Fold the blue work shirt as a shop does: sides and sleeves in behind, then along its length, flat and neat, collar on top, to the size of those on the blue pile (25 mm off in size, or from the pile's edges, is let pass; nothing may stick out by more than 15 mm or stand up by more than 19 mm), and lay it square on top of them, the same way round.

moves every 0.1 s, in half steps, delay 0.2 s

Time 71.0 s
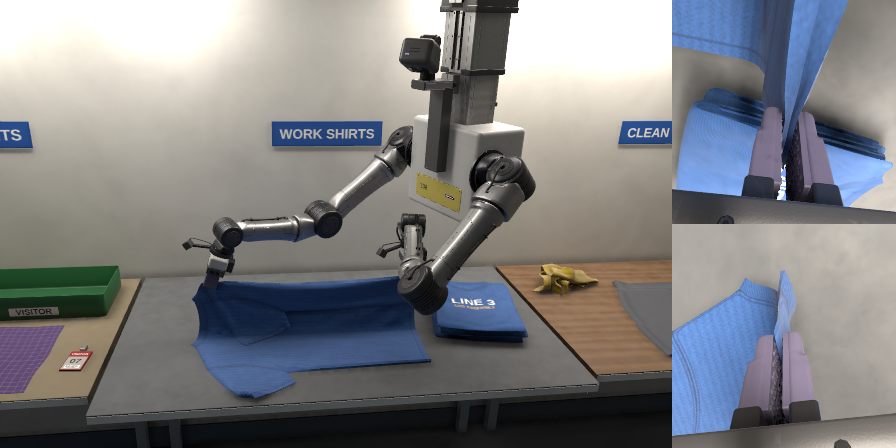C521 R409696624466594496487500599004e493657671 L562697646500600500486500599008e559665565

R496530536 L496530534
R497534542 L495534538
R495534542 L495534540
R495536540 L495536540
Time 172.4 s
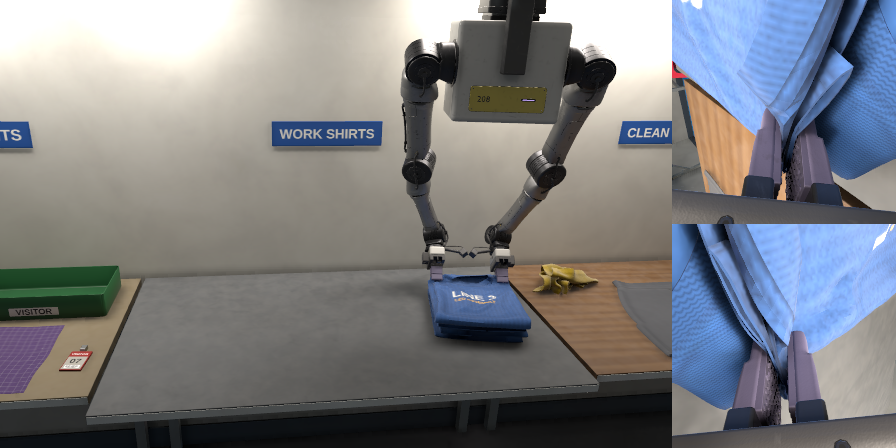C521 R593720689497566425497425434009e576616693 L651720687496567426504574567008e670616688

L504498503498500500500
R498500502500500500510 L500498500498500500510
R500500500500500500509e476500508 L498498498
R500496498502500500520e442500518 L501494496500500500521
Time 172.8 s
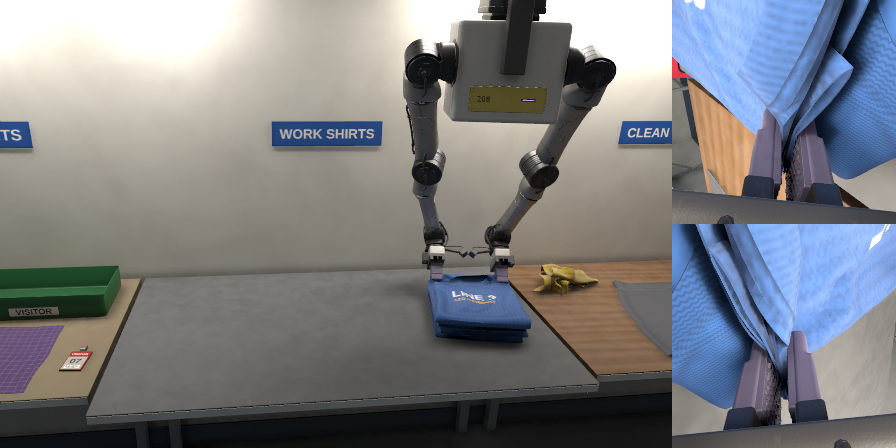C521 R594719689497566425497424434009e579616692 L651719686496566425504575566008e668616688

R499492494e433498521 L501490494
R499488492500500500521e446496517 L499488492500500500527
R500490490 L500490490
R500490490500500500523 L500490490500500500519
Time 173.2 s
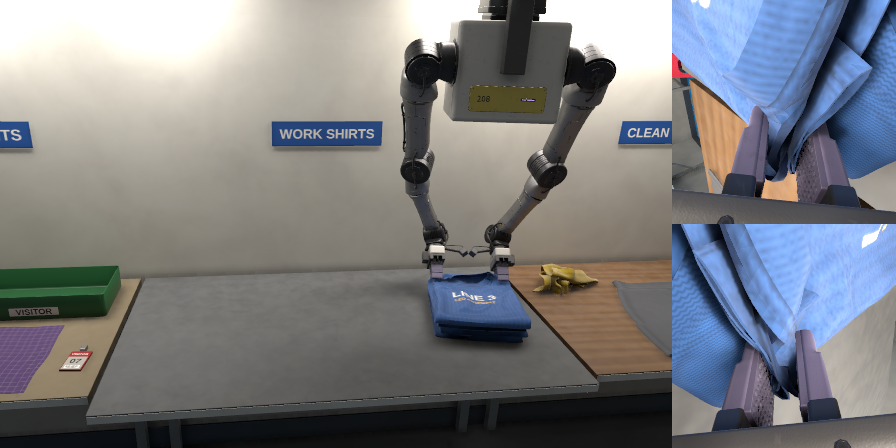C521 R594718689496566425497425434023e570615695 L651718686496566425504575566026e676615690

R499490492 L499490492
R499490492500500500509 L499490492500500500505
R499492494 L499494494
L501496496
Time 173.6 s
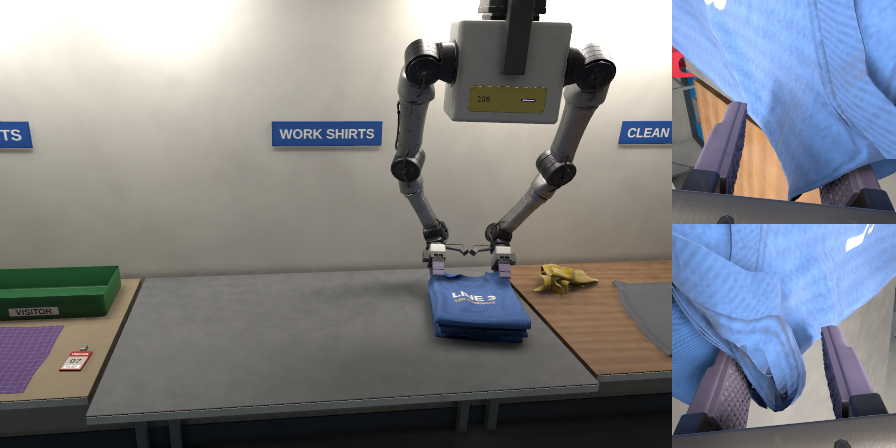C521 R593716687496566425497425434054e563615697 L651716684497566425504575566054e683615691

R500498498
hold
hold
hold
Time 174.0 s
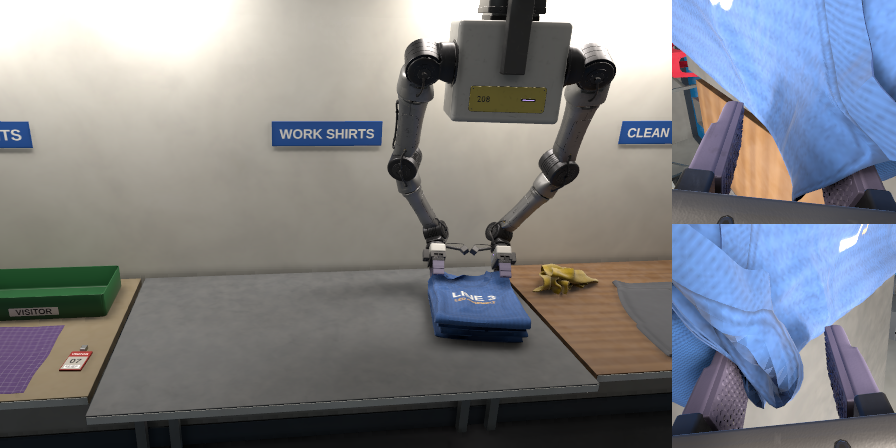C521 R593715686496566425497425434054e560614698 L651715683497566425504575566054e686614692

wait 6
R500500502500500498500 L500500502
R501502506502500498500 L499502506502500500500
R500502512504500499500 L498502510506500501500
R501502516508500499500 L500502514508500501500
R500504520510500500500 L502504521510500500500
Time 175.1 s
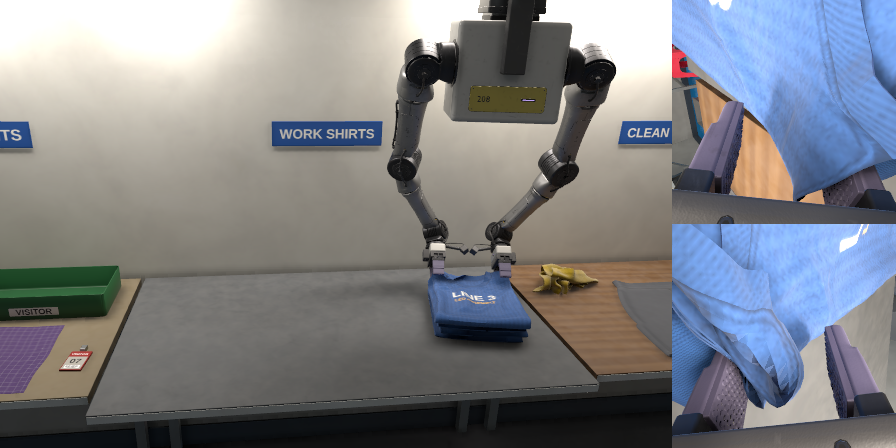C521 R593715687496567426497426433054e560614698 L651715684497567426504574567054e686614692

R500504522512500500500 L500504524512500500500
R502504525513500498500 L499504526512500500500
R501504529514500499500 L501506529514500500500
R501506531516500499500 L501506529516500499500
